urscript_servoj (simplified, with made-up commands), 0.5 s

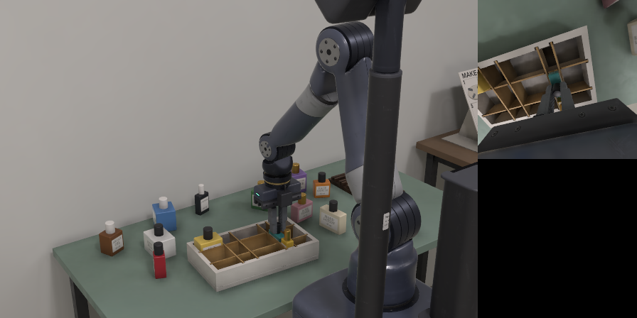R joints -7 26 113 0 42 11, 388 38 80, -1 -1 -100, -7 -100 1, 15. Torso joints 519. Base. Camera -799 908 899, 77 -49 -39, -55 -84 -2
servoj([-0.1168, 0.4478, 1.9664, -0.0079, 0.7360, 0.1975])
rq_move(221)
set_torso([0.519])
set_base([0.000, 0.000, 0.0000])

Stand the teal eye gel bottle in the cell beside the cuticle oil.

servoj([-0.1192, 0.4486, 1.9653, -0.0085, 0.7383, 0.2006])
rq_move(186)
set_base([0.000, 0.000, 0.0005])
